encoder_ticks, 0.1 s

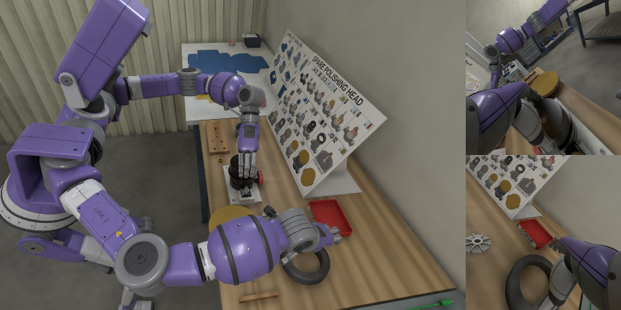R joints 106 57 -69 68 88 -59 -12, 647 -366 55, -1 3 -100, 94 34 0, 96, tips 15 -35 108, 21 128 108, 4 129 110, -12 129 106. L joints 119 18 -80 73 113 -73 -50, 534 -54 105, 0 -1 -100, 21 98 -1, 96, tips 15 9 124, 21 -102 125, 4 -103 125, -13 -102 121. Torso joints 365. Base. Camera 369 -699 703, 15 75 -65, 98 -17 3
3260,2693,1267,2819,3053,1371,1909,96,15,-35,108,21,128,108,4,129,110,-12,129,106,3398,2253,1140,2884,3332,1216,1485,96,15,9,124,21,-102,125,4,-103,125,-13,-102,121,365,0,0,2048

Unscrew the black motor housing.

3260,2693,1267,2821,3052,1371,1911,96,15,-35,107,21,128,108,4,128,110,-12,129,107,3392,2181,1167,2752,3374,1079,1273,83,15,3,124,21,-97,125,4,-98,125,-13,-96,121,365,0,0,2048
